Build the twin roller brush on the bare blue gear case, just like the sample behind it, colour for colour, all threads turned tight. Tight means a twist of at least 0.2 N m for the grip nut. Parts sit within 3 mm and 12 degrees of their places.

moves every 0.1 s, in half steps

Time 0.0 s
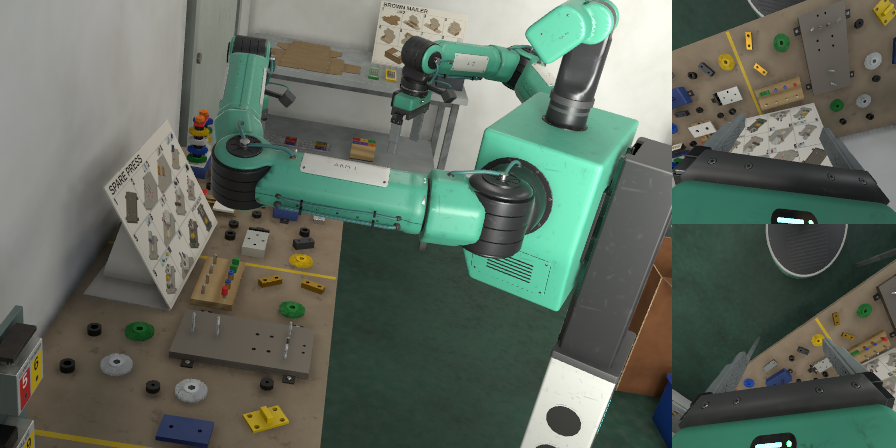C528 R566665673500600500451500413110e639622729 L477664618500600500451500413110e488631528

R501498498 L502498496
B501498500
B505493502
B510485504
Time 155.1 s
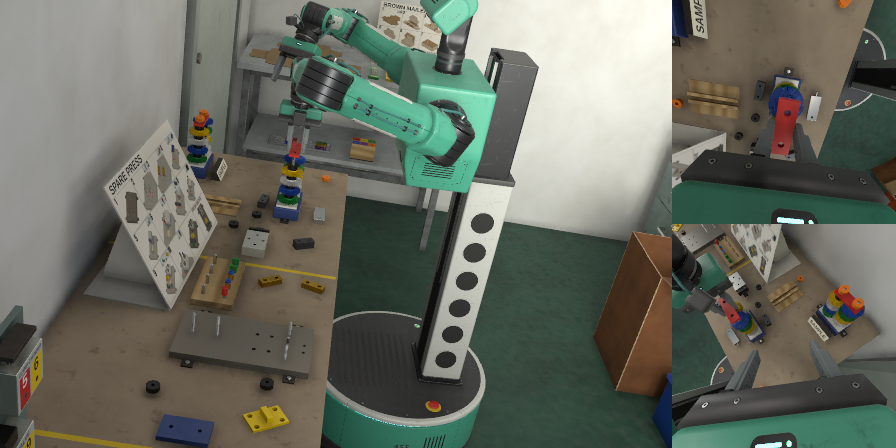C528 R488674784473582449412500547073e531651897 L504702732500600500600500495027e516626643

hold
hold
L502500496
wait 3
L501504498
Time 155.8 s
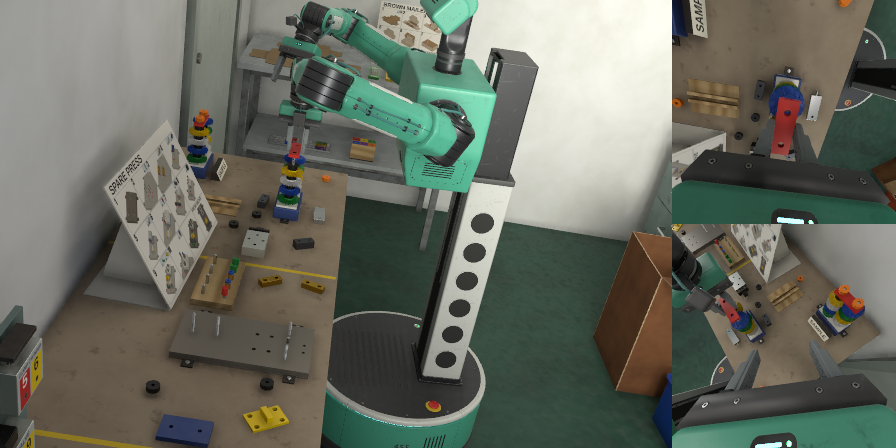C528 R488674784473582449412500547073e531651897 L504703732500600500600500495027e516626642

L503508499
L502510501
L502508501
L501504498
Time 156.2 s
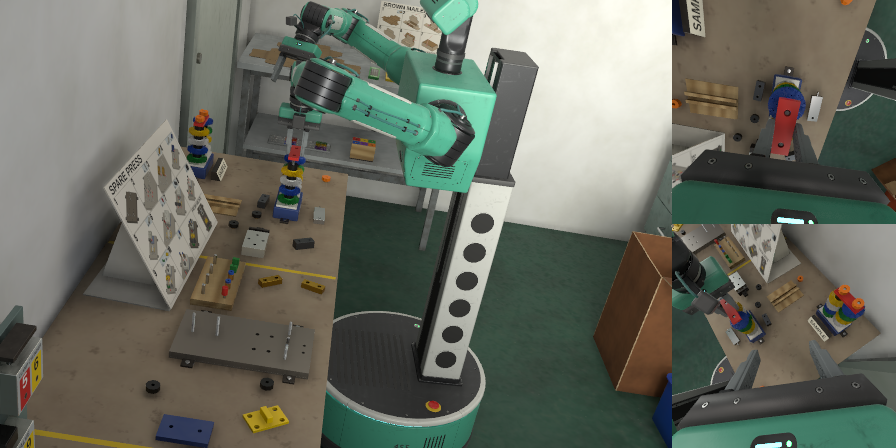C528 R488674784473582449412500547073e531651897 L504705732500600500600500495027e515627643

hold
hold
L502506501
L502514501
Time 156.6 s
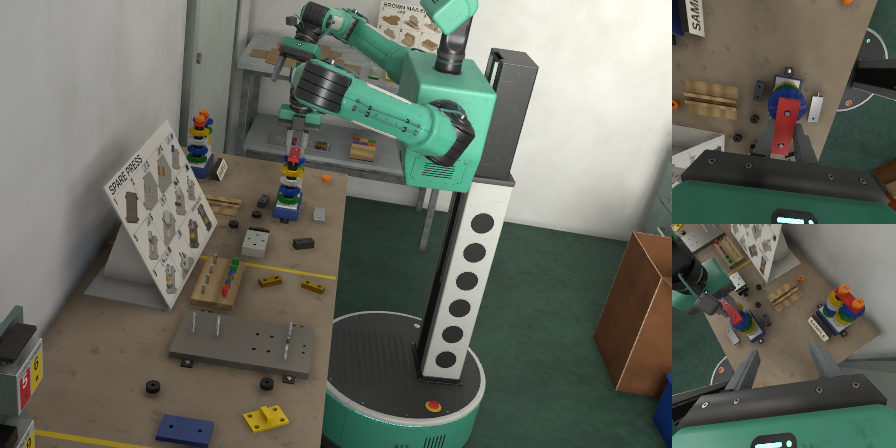C528 R488674784473582449412500547073e531651897 L504706732500600500600500495027e515627643

L503518499
L503516499
L503510499
hold
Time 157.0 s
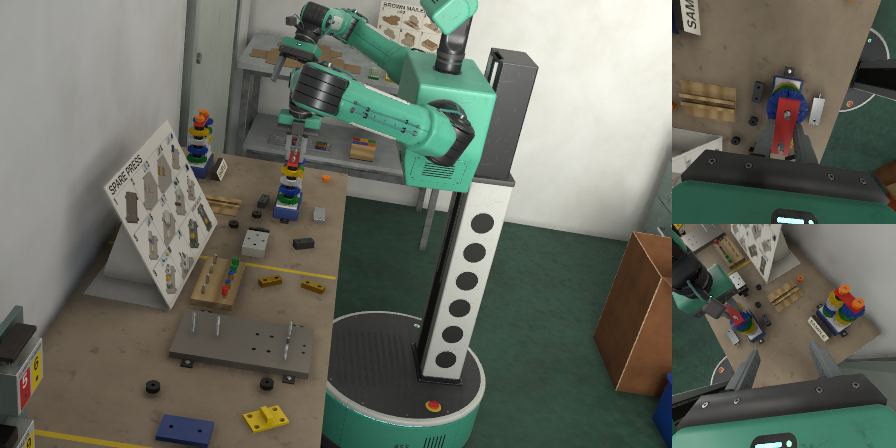C528 R488674784473582449412500547073e531652897 L504709732500600500600500495027e514629643

hold
L503498499500500500517
hold
hold
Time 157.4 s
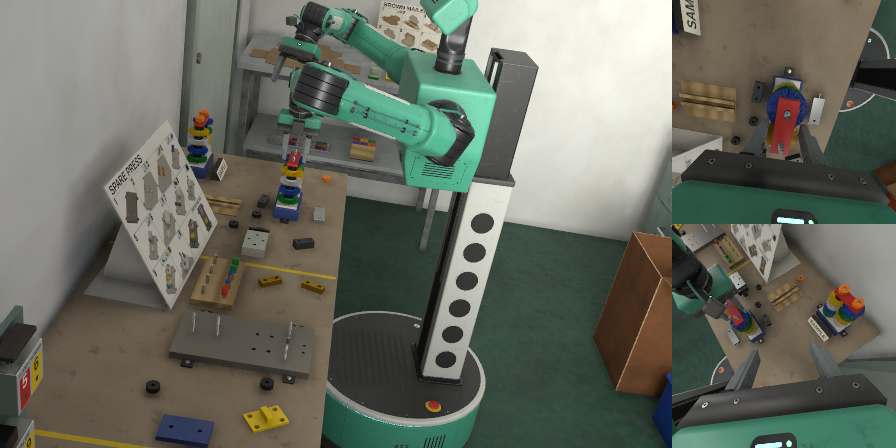C528 R488674784473582449412500547073e531652897 L504709732500600500600500495044e514629643

hold
L500492487
L498480468500498500500
L492468462500492500500
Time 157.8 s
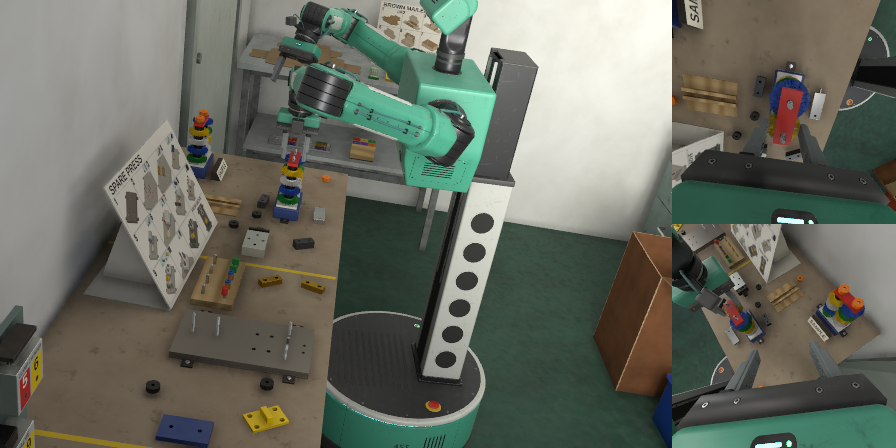C528 R488674784473582449412500547073e531652897 L503706728500600500600500496044e516629640

L480462472500484500500e522482478
L468456484500476500500
L459452493500468500500
L453452495500464500500
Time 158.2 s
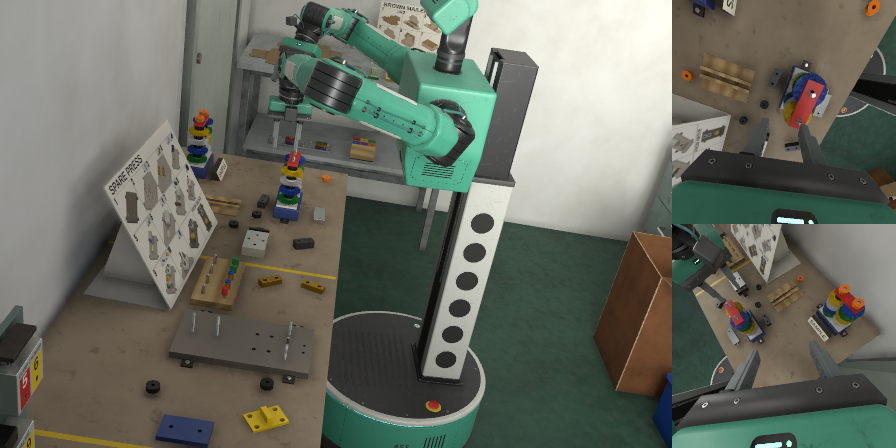C528 R488674784473582449412500547073e531651897 L495696725500600500599500516044e520625637

L453458495500462500500
L454468493500462500500
L454478493499464502500
L453490495499464502500
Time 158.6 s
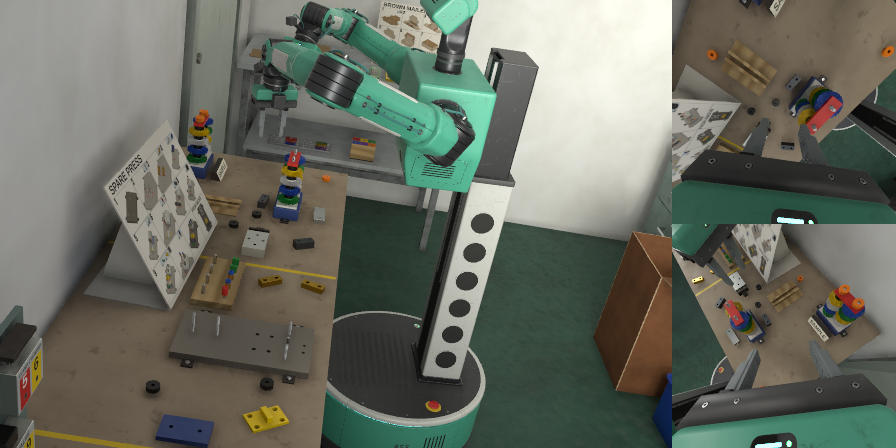C528 R488674784473582449412500547073e531651897 L485690724500600500590500543044e520622638

L453502495500464500500e490496515
L453516495500464500500
L453528495501464503500
L454536493501462503500
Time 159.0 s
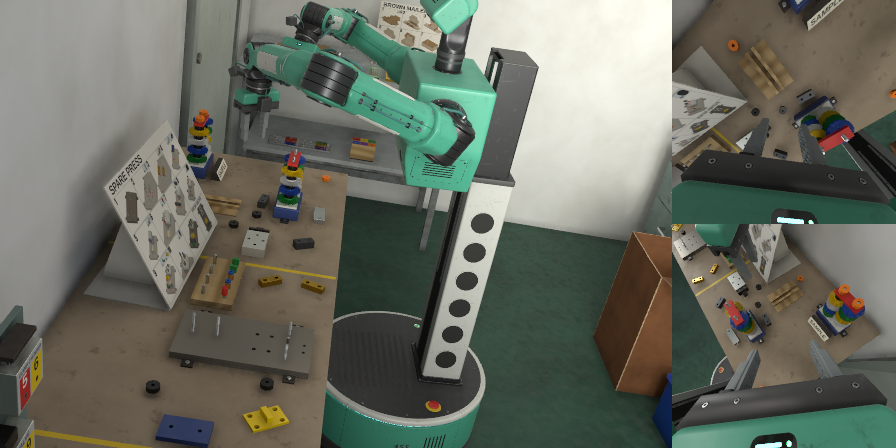C528 R488674784473582449412500547073e531651897 L474695723500600500574500567044e518622642

L454538493500462500500
L453542495500464500500
L453542495499464502500
L455542496499464502500
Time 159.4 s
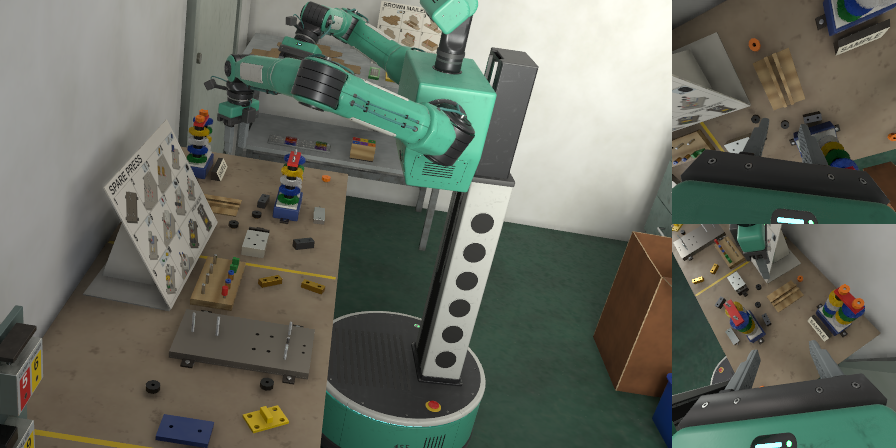C528 R488674784473582449412500547073e531651897 L463704722500600500553500585044e513627645

L453542495502464501500e479520523
L453542495502464501500
L454540493499462502500
L456542494499464502500
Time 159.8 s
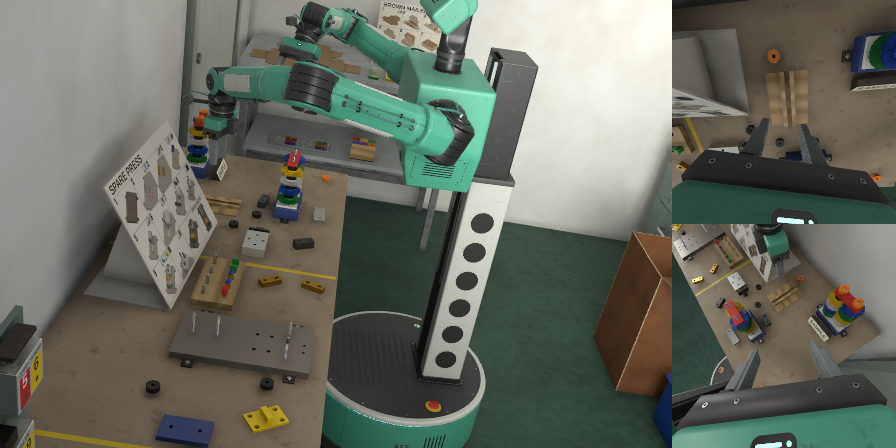C528 R488674784473582449412500547073e531651897 L452714721500600500527500596044e509631651

L453542495500464500500
L453542495500464500500
L454542493499462502500
L454542493501464503500
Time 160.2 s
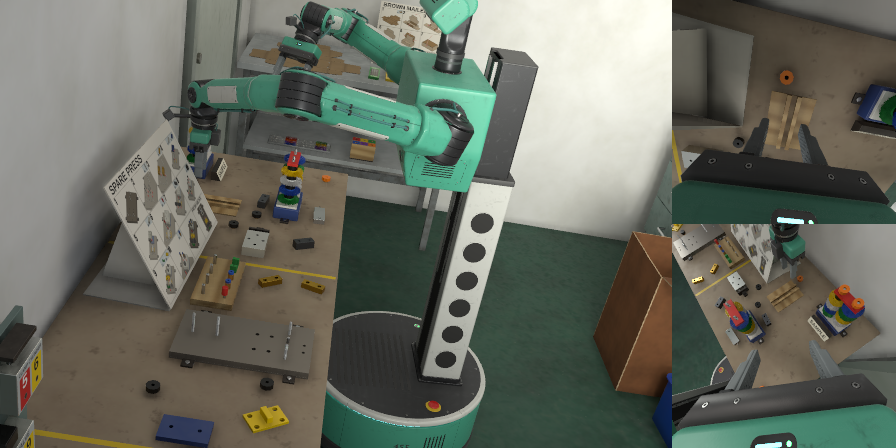C528 R488674784473582449412500547073e531651897 L442724720500600500499500600044e504638656

L453540495501464503500
L453540495499464502500
L453542495500464500500
L461536494500468500500
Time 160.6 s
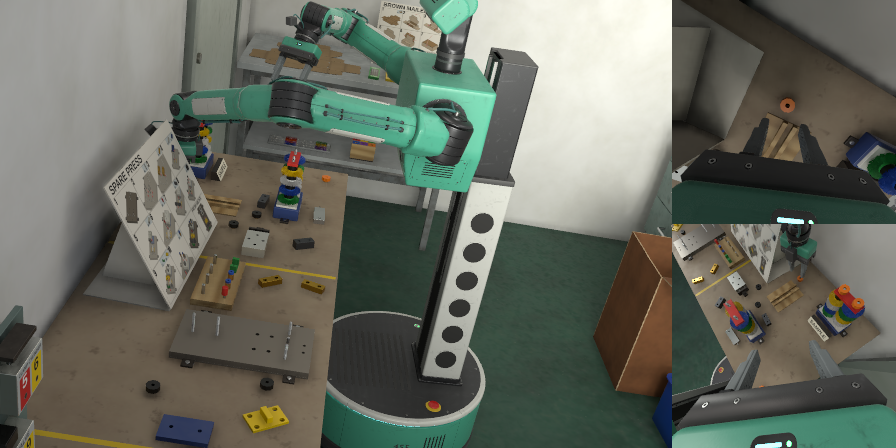C528 R488674784473582449412500547073e531651897 L431733719501600500472500596044e500646663

L470528494499474502500
L481516497501484503500
L494506499501492503500
hold
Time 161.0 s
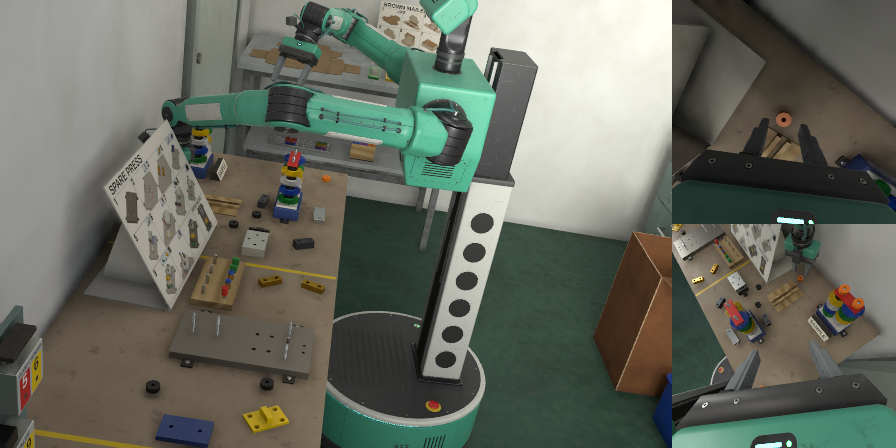C528 R488674784473582449412500547073e531651897 L427737719500600500461500592044e499650667

hold
hold
hold
L504518497
L504538497
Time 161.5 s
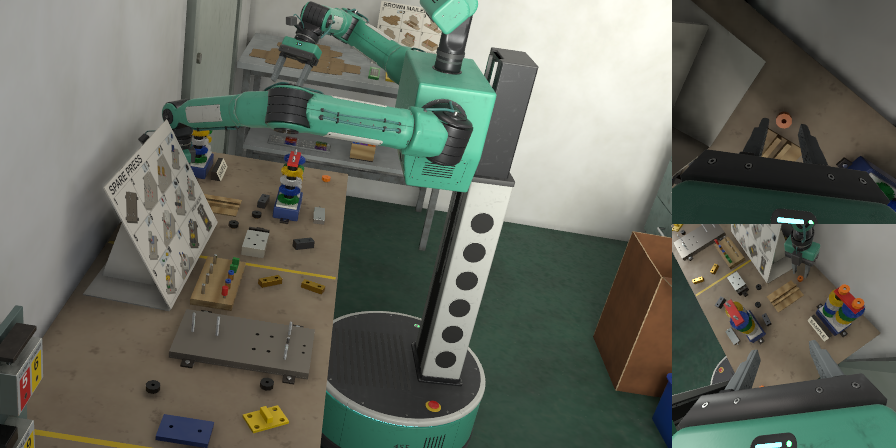C528 R488674784473582449412500547073e531651897 L427739719500600500462500592044e498651667

L503546499
L503540499
L503522499
hold
